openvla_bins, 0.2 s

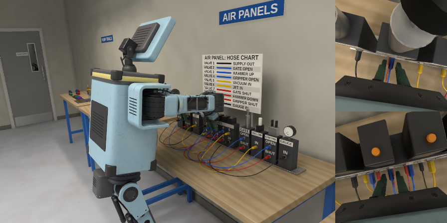R 299 111 1603, 36 84 41, 55 17 -82, 26. L 126 54 1865, 37 83 42, 54 18 -82, 26. Base. Camera 1471, -5 -97 -24

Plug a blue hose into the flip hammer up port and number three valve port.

124 124 124 128 128 128 59 123 124 124 128 128 128 59 128 128 128
